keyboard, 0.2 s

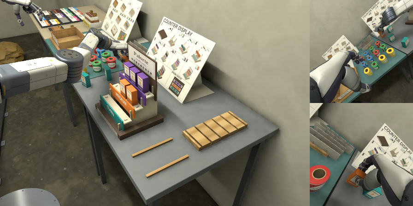R -159 577 1189, 26 95 17, 80 -31 52, 20, tips 15 28 124, 23 64 125, 6 64 125, -9 40 58, -21 40 53. L -621 390 1233, 17 98 6, -92 18 -36, 76, tips 15 -1 125, 24 -92 125, 6 -92 125, -10 -40 66, -21 -39 59. Base. Camera 664, 0 59 81, 100 0 0

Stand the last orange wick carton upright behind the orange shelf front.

R> r2 x15 ring -1 1 -1 L> x1
